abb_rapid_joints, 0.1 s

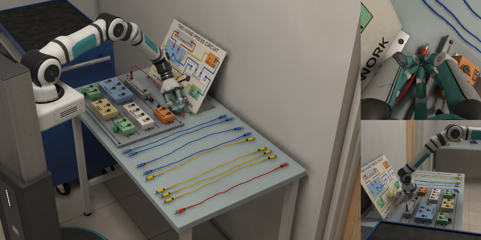R joints -7 77 59 -42 67 -117, 683 -78 26, -15 -64 -76, -88 44 -20, 5, tips 0 -10 146, 10 -3 146, 6 8 146, -6 9 146, -10 -3 146. Torso joints 793. Base. Camera -770 -1561 1346, 58 59 -55, 71 -70 0
MoveAbsJ [-7.0,77.0,58.9,-42.0,67.1,-117.4], vmax, fine, tool0;
g_MoveTo 4.8;
Set_thumb [0.0,-10.1,146.2];
Set_index [10.2,-3.4,146.0];
Set_middle [6.3,8.2,146.1];
Set_ring [-6.1,8.9,145.6];
Set_little [-10.4,-3.4,145.9];
Set_torso [792.8];
Set_base [0.0,0.0,0.0];

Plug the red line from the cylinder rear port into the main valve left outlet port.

MoveAbsJ [-7.0,72.4,62.3,-41.7,67.9,-118.2], vmax, fine, tool0;
g_MoveTo 0.0;
Set_thumb [0.0,-7.1,145.1];
Set_index [6.2,-1.9,143.9];
Set_middle [3.8,4.7,144.1];
Set_ring [-3.6,5.4,144.1];
Set_little [-6.4,-1.9,143.9];
Set_base [0.0,0.1,0.0];
